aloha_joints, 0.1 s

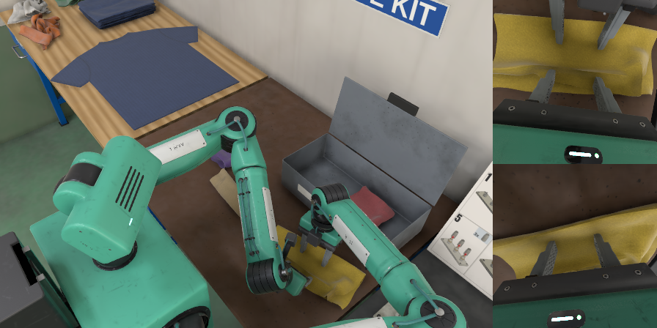R joints 92 31 -99 105 -82 87 -118, 509 -103 20, -18 -4 -98, 20 -98 0, 59. L joints 98 -9 -109 113 60 -96 134, 435 -115 23, 63 11 -77, 16 -99 -1, 61. Torso joints 510. Base. Camera -7 -480 1012, 43 55 -71, 78 -63 -2
[1.711, -0.153, -1.895, 1.979, 1.051, -1.679, 2.340, 0.55, 1.599, 0.545, -1.719, 1.839, -1.427, 1.526, -2.067, 0.54, 0.510, 0.000, 0.000, 0.000]

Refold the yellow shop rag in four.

[1.707, -0.153, -1.900, 1.976, 1.045, -1.677, 2.341, 0.55, 1.595, 0.544, -1.722, 1.837, -1.432, 1.522, -2.068, 0.54, 0.510, 0.000, 0.000, 0.000]
